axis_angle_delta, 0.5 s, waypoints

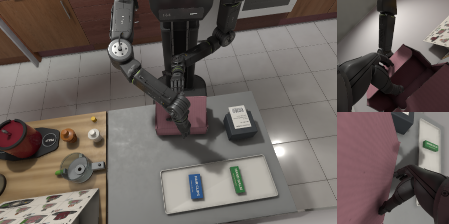R 541 -33 97, -22 -49 -84, 39 75 -54, 81, tips 12 -12 103, 19 82 106, 4 90 106, -11 90 102, -24 88 85. L 403 -36 133, 89 2 -45, -45 11 -89, 63, tips 12 -6 104, 18 -78 104, 3 -85 103, -10 -72 102, -23 -73 92. Base. Camera 936 -32 982, -47 -4 -88, 1 100 -5

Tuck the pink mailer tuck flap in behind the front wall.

right position: -0.5 -0.1 -0.2; rotation: 0.19 -0.95 -0.26 6.4; thumb: 0.2 0.2 0.1; index: 0.0 -0.4 0.1; middle: 0.0 0.0 0.0; ring: 0.0 0.0 0.0; little: 0.0 -0.1 0.0
left position: -0.8 0.0 -1.7; rotation: -0.04 1.00 -0.01 11.6; gripper: 5.0; thumb: 0.0 -0.1 0.0; index: 0.0 0.6 0.2; middle: 0.0 1.6 0.2; ring: 0.0 0.0 0.0; little: 0.0 -0.1 0.0
base: 0.0 0.0 0.0
